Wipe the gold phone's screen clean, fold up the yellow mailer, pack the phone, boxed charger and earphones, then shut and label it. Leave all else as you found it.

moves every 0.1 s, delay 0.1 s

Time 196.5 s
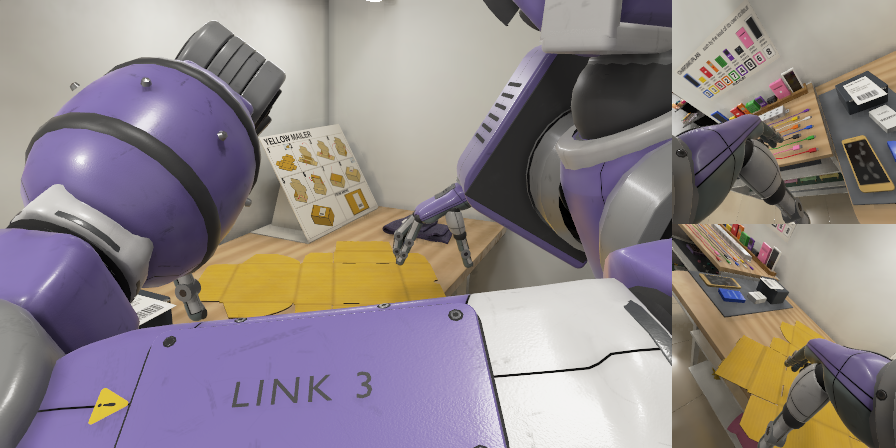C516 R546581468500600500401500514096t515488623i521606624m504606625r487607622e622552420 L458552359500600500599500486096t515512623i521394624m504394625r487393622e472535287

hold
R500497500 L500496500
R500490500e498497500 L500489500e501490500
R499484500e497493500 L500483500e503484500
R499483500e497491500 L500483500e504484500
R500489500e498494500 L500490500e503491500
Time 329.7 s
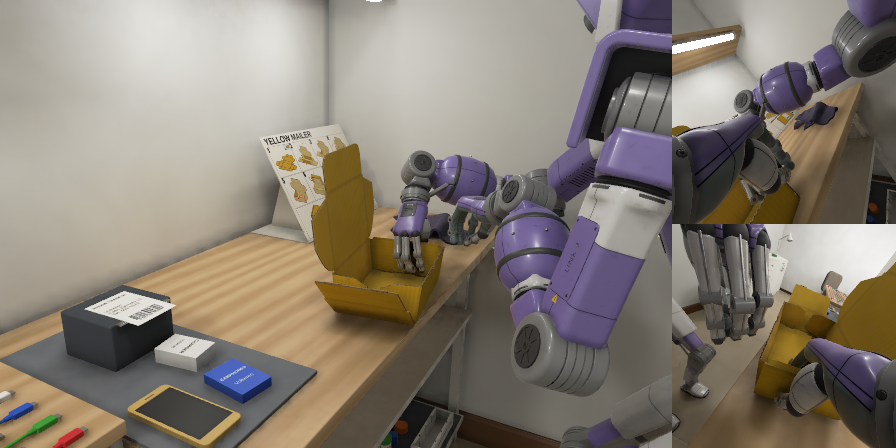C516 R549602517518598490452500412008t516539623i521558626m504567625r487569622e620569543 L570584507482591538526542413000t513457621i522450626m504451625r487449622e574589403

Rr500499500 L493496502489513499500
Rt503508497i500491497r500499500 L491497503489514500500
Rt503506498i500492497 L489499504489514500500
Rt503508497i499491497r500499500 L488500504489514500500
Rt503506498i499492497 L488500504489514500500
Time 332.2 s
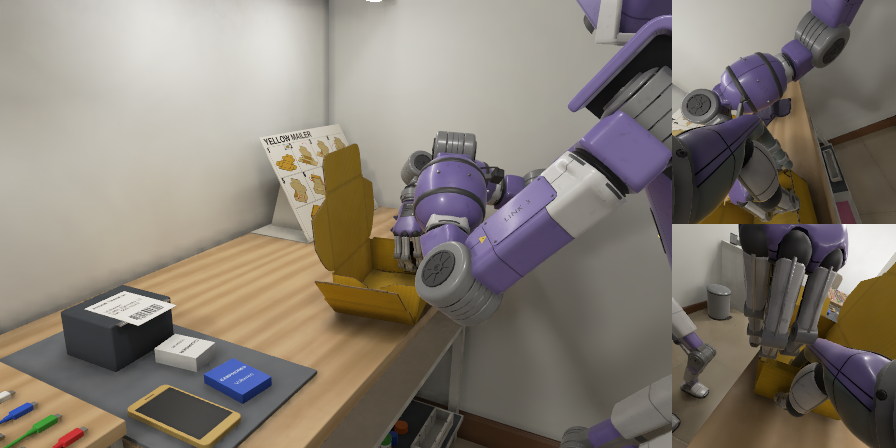C516 R549602517518598490452500412007t516540623i521558626m504565624r487564622e620569543 L561583509494600506480505402038t510494625i520446627m505436626r487437622e546572420

Rt504511496i499489496m500500501r500498500 Lt499506500i500496501m500494501
Rt504514494i498487495 L501501499i500496501m500494501
Rt504516494i499486495m500499500 L502505498500501500500t500503499i500496500m500494500
Rt504517493i499485494r501497499 L502508498500502500500i500496501m500494500
L501505499i500496501m500494500
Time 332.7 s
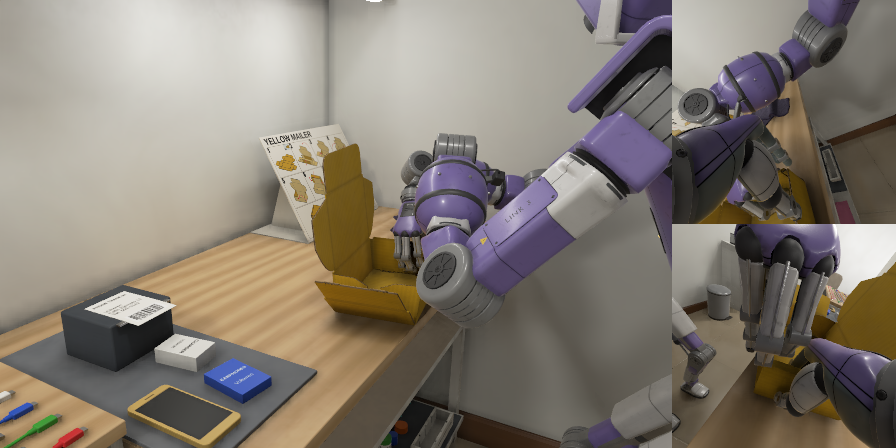C516 R549602517518598490452500412007t516540623i521558626m504565624r487564622e620569543 L561584508494600506479504402051t509500624i520442628m505426627r488437622e547573419

Lt500501500i500496501m500494500
Rt504511496i498489496m500501500r500498500 Li500496500m500494500
Li500496501m500494500
L500501500m500494500
Rt504513495i499487496r500497499 L500504500m500494499
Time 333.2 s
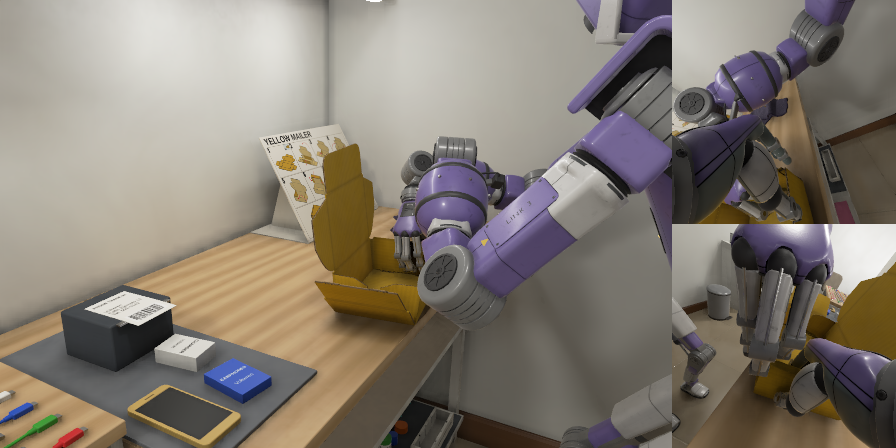C516 R549602517518598490452500412007t516539623i520558626m504565624r488564622e620569543 L561585508494600506478505402060t509502624i520436629m505417627r488437622e547573418

Rt504515494i500486495m500499500 L500508500i500496500m499494499
Rt504517493i500485495 L500509500i500496500m499494499
Ri499485494 L500509500i500496500m500493499
L500511500i500496500m500494499
L500512499i500496500r499495502
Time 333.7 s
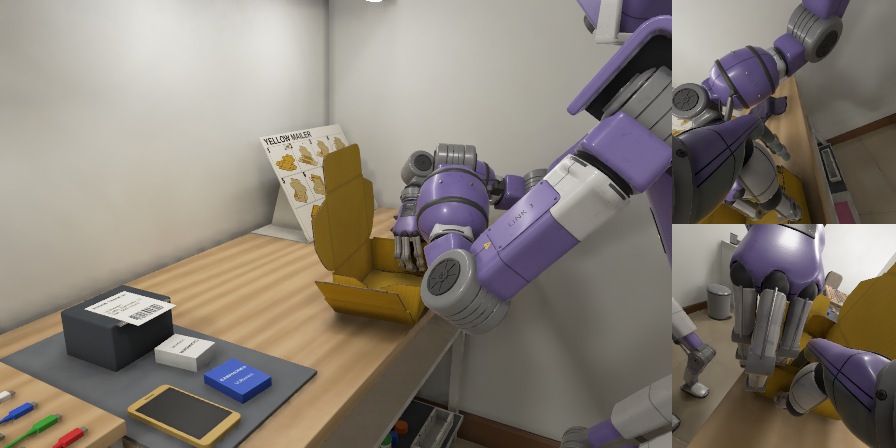C516 R549602517518598490452500412006t516540623i521558627m504564624r487564622e620569543 L561588508494600507479505402068t509502624i520430629m504407625r488441620e548574417

L500511499i500496500m500498500
Li500496500r499492503
Li500496500
Li501496500r500492503
L500508499i501496499r500492503
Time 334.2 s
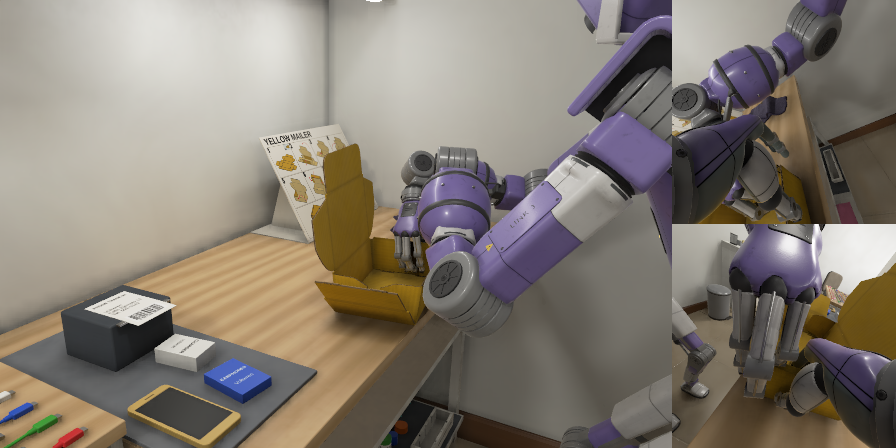C516 R549602517518598490452500412006t516540623i520558626m504564624r487564622e620569543 L561589509493599508478506403073t509502624i520424629m504404625r488442618e548575416

L500501499i500496499r500492503
L501493500i500496499r500493503
L501493503i500495499
L501497504i500494499r500498502
R500501500 L501503502i500493499r499501501
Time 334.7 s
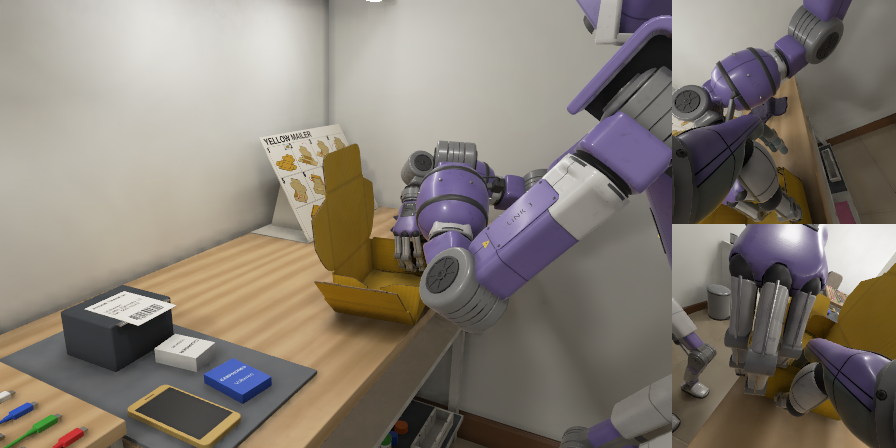C516 R549602517518598490452500412006t516540623i520558626m504564624r487564622e620569543 L561587509494600506479505402076t509502624i520418627m504404625r488435621e548574418

R500502500 L501507501i500492499r500502501
L500509501i501492499r500502500
R500503501 L500509501i501492499r500503499
L500512500
L500515499
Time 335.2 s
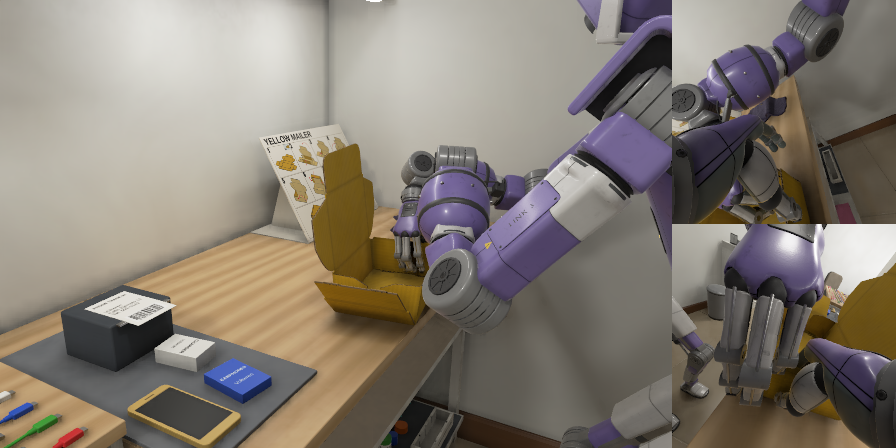C516 R549602517518598490452500412006t516540623i520558626m504564624r487564622e620569543 L562589510493600507478506403082t509502624i521405626m504404625r487438620e548574418

R500504500 L499517498
L499519497r500499503
L499519497
Lr500499503
R500504501 L499518495r500498503
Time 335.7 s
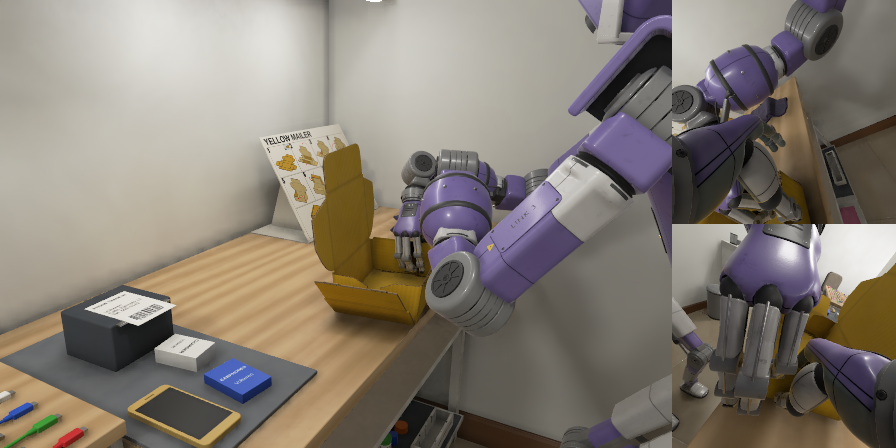C516 R549602517518598490452500412006t516540623i520558626m504564624r487564622e620569543 L562590511492599510478508403083t509502624i521404626m504404625r488441617e549575417

hold
L499516495
Rr500498500 L499509495
L499501495
L498495496r500500501
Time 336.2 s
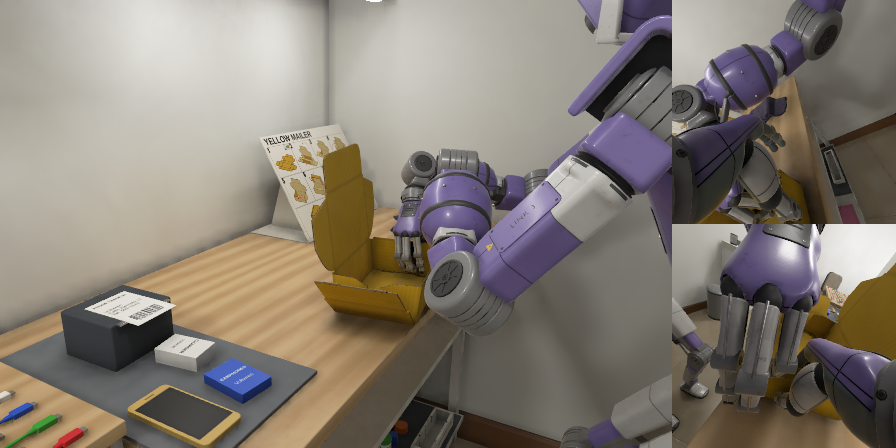C516 R549602517518598490452500412006t516540623i520558626m504564624r487564622e620569543 L562589511492599508478506403083t509502624i521404626m504404625r487438618e549575417

L498490497r500502500
R500504500 L498491497
L499496496
L499503498
L499508500
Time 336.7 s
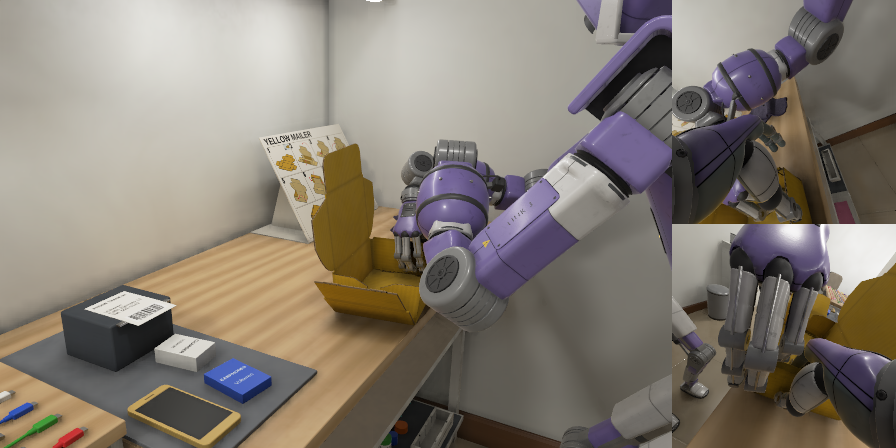C516 R549602517518598490452500412006t516540623i520558626m504564624r487564623e620569543 L562586508494600506478505402083t509502624i521404626m504404625r487440619e547574418

L500510501
L500510500
L500512499
L499516498r500498501
L499520497
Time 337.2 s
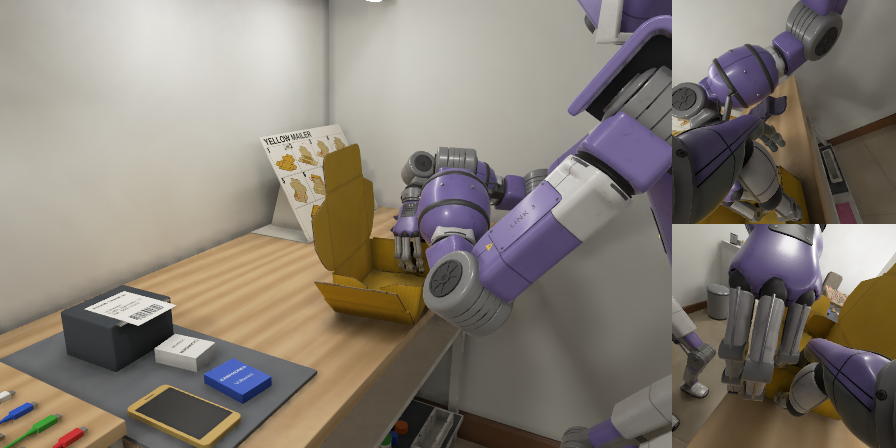C516 R549602517518598490452500412006t516540623i520558626m504564624r487564623e620569543 L561589509493599508478506403083t509502624i521404626m504404625r488443616e549575417

L499522496r500497503
L499521496
hold
Lr500498504
hold
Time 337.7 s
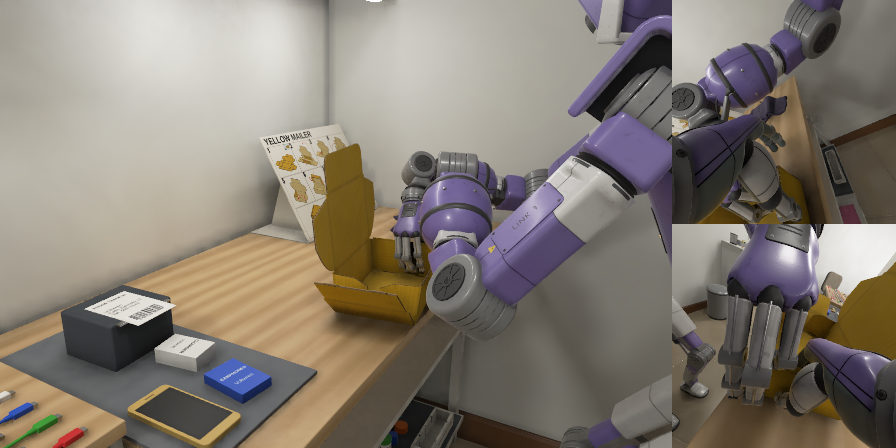C516 R549603518518598490452500412006t516540623i520558626m504564624r487564623e620569543 L561590510492599510478508403083t509502624i521404626m504404625r488444611e549575415

Rt503512496i500488496
R500502500t501504499i500496499r500499500
R500501500t500499500i500501500m500501500r500501500
R500500500t500499500i499501500m500502500r500502500 Lr500499503
Rt500498500i499502500m500503500r500502500
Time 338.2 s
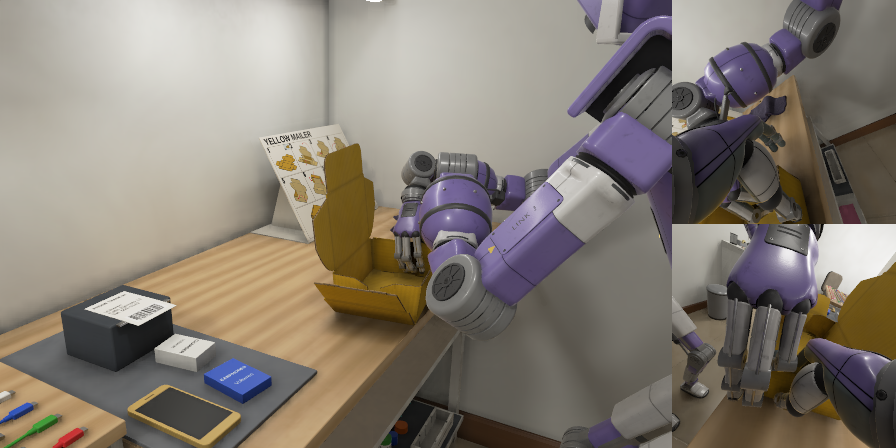C516 R549602517518598490452500412009t516539623i521560627m504564624r487565623e620569543 L561591510492599510478508403083t509502624i521404626m504404625r488444610e549575415

Rt500498500i500502500m500503500r500503500 Lr500499504
Rt500493500i500506499m500506500r500505499
Rt500490501i500511498m500506501
Rt500491501i500507499m500504501r500502499 Lr500500503
Rt500494501m500500501r500499500
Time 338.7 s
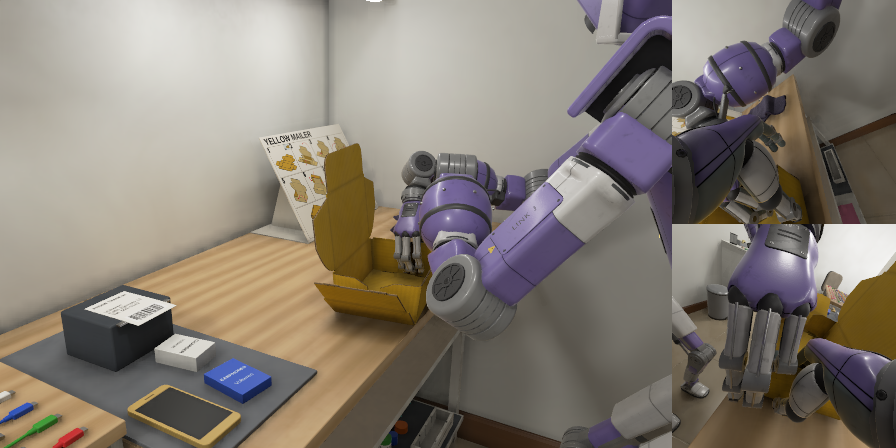C516 R549602517518598490452500412025t516530624i520569625m504572625r487570622e620569543 L561591510492599509478507403083t509502624i521404626m504404625r488444608e549575415

Ri501499500m500497500
Rt500498500r500499500
Rm500498500
R498501500
Lr500500503
hold
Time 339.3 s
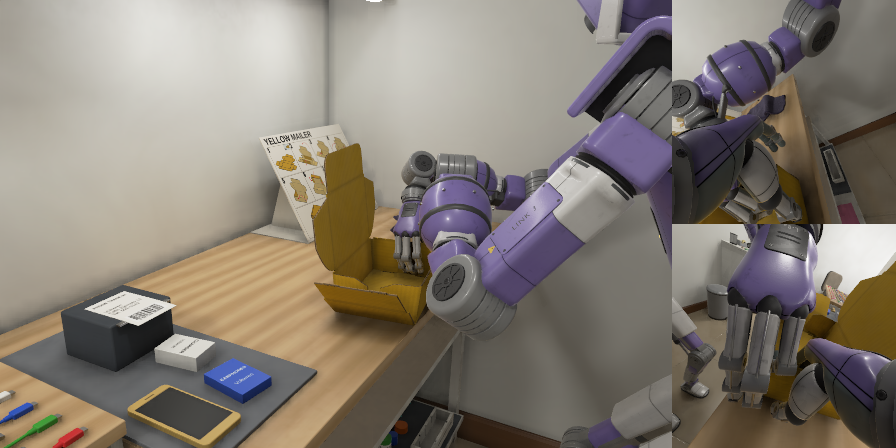C516 R549602518518598490452500412029t515526624i521569625m504569625r487569622e620569543 L561592510492599509478507403083t509502624i521404626m504404625r488443607e549575415

hold
hold
L499499495t506497501i500502500m500503500r500490514
L499485494t506492501i500508500m500508500r500489516
L498475494t505488500i500511500m500512500
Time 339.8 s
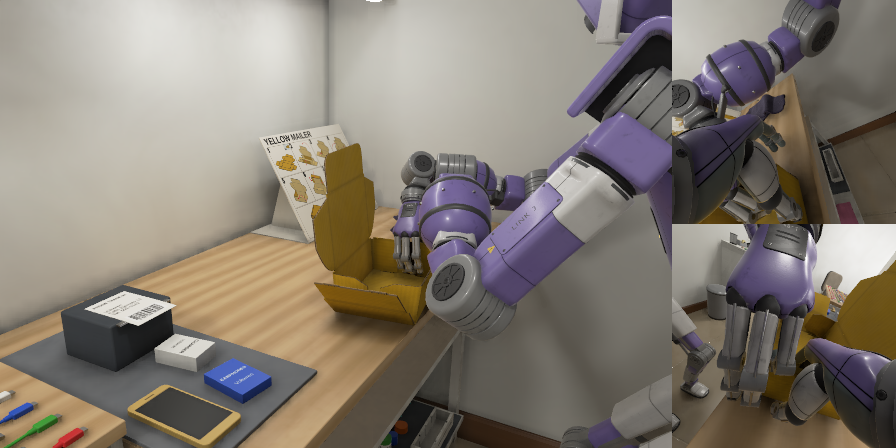C516 R549603517518598490452500412029t515525624i521569625m504569625r487569622e620569543 L561591509493599507478506403082t510501624i521404626m504404625r488442609e549575416

L497472492499500498500t501490500i500511500m500512500
L492476478498501498500t500490500i500511500m500512500
Rr501499499 L485482463497502497500t500488500i500512500m500512500
L480487456496503496500t500489500i500512500m500512500
L476490456496503496500t500489500m500505500
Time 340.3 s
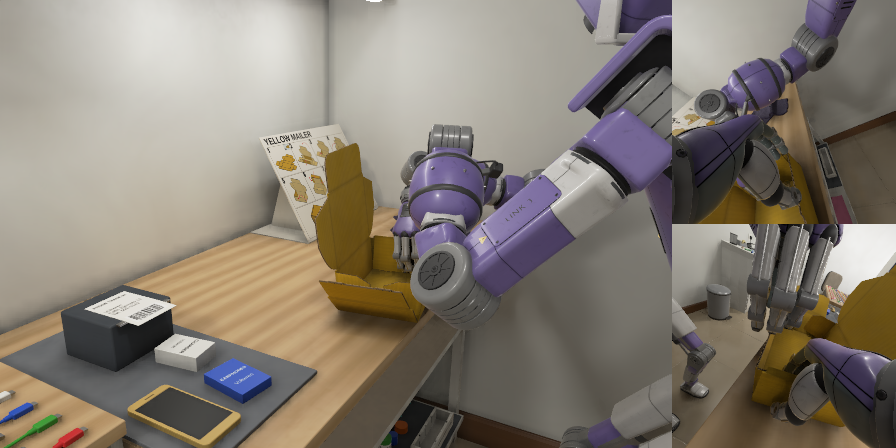C516 R549602518518598490452500412029t515525624i521569625m504569625r487570622e620569543 L558578499496600504477503403047t515485625i521422626m504423625r487432621e543570412

L469493463497503498500t500496500i500506500m500505500
L462497470498504499500t500496500m500503500
L456499476499504499500t501493498i500505499m500504499
Rt499500501 L453501478499503500500t500498500i500501500m500501500
L454502480500503500500
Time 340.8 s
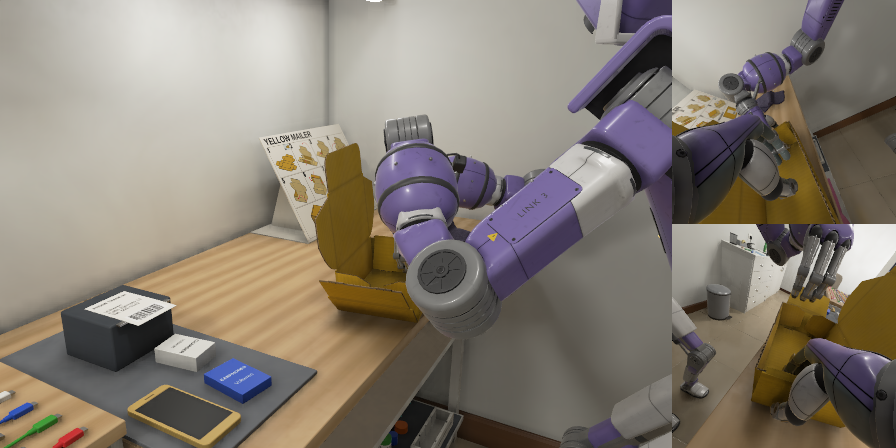C516 R549603517518598490452500412029t515525624i521569625m504569625r488570621e620569543 L540575479500600500470500404027t515474624i521433625m504432625r487432621e539563393

Rr499498500 L455502481500503500500
L460506484499502500500
Rt500500499 L466512487499502501500
L476519492
L486523497
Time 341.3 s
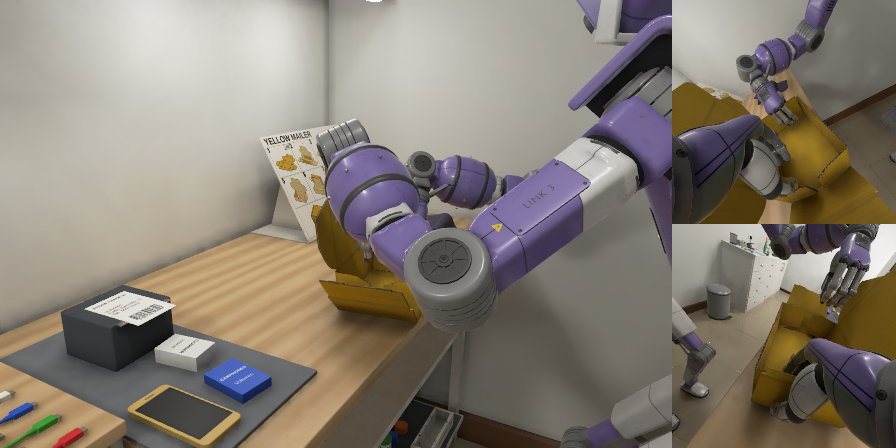C516 R549603517518598490452500412029t514525625i521569625m504569625r487569621e620569543 L517578469500600500466500406027t515474625i521433626m504432625r487432621e536558388

Rt501501500r500499501 L494516500500500500500
L499506500
hold
Rr501500500
Rr501500499 L500502500
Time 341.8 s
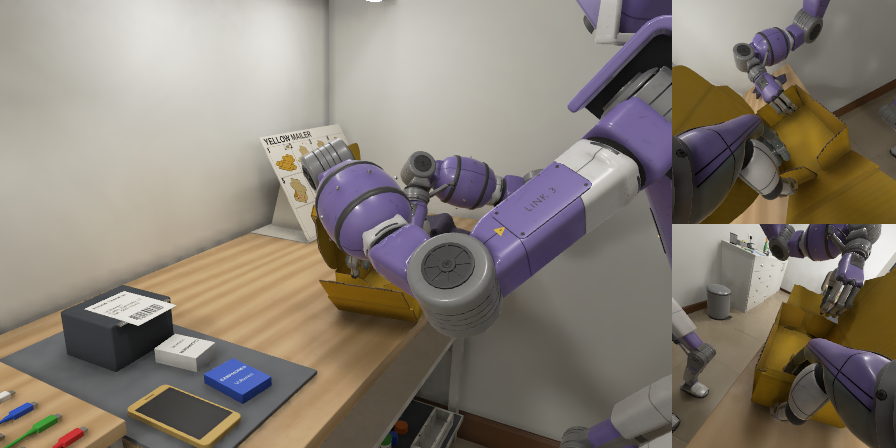C516 R549603517518598490452500412029t515525624i521569625m504569625r487569622e620569543 L513584469500600500465500406027t515474625i521433626m504432625r487432621e538559388

L501510502
L502519504500499500500
Rt500501500 L502524504
L502523503
L502514502
